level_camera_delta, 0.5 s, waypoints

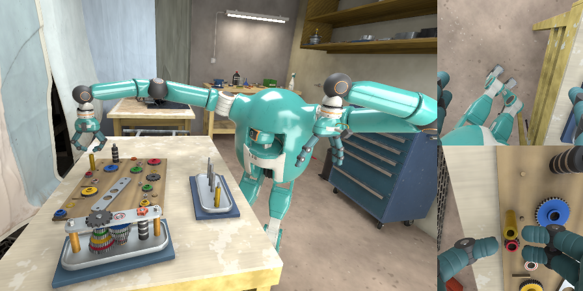R -512 405 891, 0 100 -1, 98 0 20, 22, tips 0 -20 130, 12 19 130, -12 19 131. L 342 285 665, 0 100 0, -96 0 -29, 126, tips 0 75 145, 12 -74 147, -12 -74 147. Base. Camera 503, 3 36 93, 100 -7 0

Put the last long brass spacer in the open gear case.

R501529500500500500501t500499500i500500500m500501500 L500500500 B500500500
